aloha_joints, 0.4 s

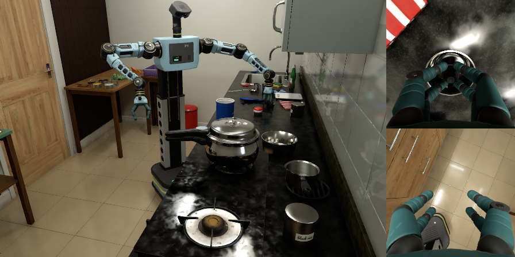R joints 43 98 -82 127 38 -46 167, 373 -420 100, 41 -16 -90, -35 -94 0, 61, tips 19 -39 131, 19 38 131, -19 38 131, -19 -38 131. L joints 57 76 -89 62 98 -55 95, 409 601 38, 7 2 -100, 37 -93 0, 8, tips 20 11 130, 19 -13 130, -19 -12 130, -19 12 130. Torso joints 817. Base. Camera 2036 -956 735, -81 44 -38, 48 88 -1
[0.987, 1.321, -1.552, 1.077, 1.717, -0.952, 1.659, 0.07, 0.020, 0.011, 0.130, 0.019, -0.013, 0.130, -0.019, -0.012, 0.130, -0.019, 0.012, 0.130, 0.748, 1.708, -1.424, 2.224, 0.670, -0.804, 2.906, 0.54, 0.019, -0.039, 0.131, 0.019, 0.038, 0.131, -0.019, 0.038, 0.131, -0.019, -0.038, 0.131, 0.817, 0.000, 0.000, 0.000]

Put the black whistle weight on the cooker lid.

[1.021, 1.372, -1.533, 1.142, 1.688, -0.999, 1.684, 0.00, 0.019, 0.004, 0.127, 0.019, 0.000, 0.125, -0.019, 0.002, 0.124, -0.019, 0.000, 0.125, 0.748, 1.709, -1.425, 2.224, 0.670, -0.803, 2.907, 0.54, 0.019, -0.040, 0.131, 0.019, 0.038, 0.131, -0.019, 0.038, 0.130, -0.019, -0.039, 0.131, 0.817, 0.000, 0.000, 0.000]
